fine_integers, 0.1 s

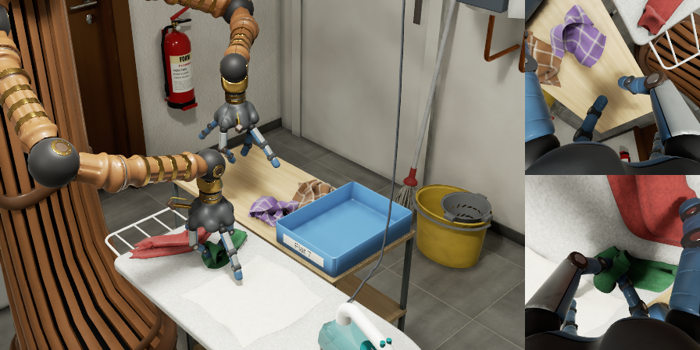R 593 -60 908, -5 2 -100, 42 91 0, 5, tips 0 -13 176, 128 0 170, 0 12 174, -129 0 170. L 496 242 1038, 0 0 -100, -15 -99 0, 34, tips 0 27 179, 146 0 157, 0 -27 179, -146 0 158. Base. Camera 1538 -1377 2124, -44 74 -52, 87 50 -2
59311,-5971,90829,-6710,-30175,-166,472,0,-1267,17558,12849,2,16998,-45,1165,17422,-12904,2,16963,49581,24191,103773,-31295,2413,14,3392,0,2670,17872,14600,0,15747,-28,-2682,17926,-14568,2,15769,0,0,0

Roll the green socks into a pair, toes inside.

59208,-6123,90756,-6701,-30179,-165,0,0,335,16560,12049,2,17498,-45,-1135,15922,-12104,2,17463,49572,24189,103766,-31284,2413,10,3424,0,2670,17877,14636,0,15741,-26,-2672,17929,-14596,3,15744,20,-6,0
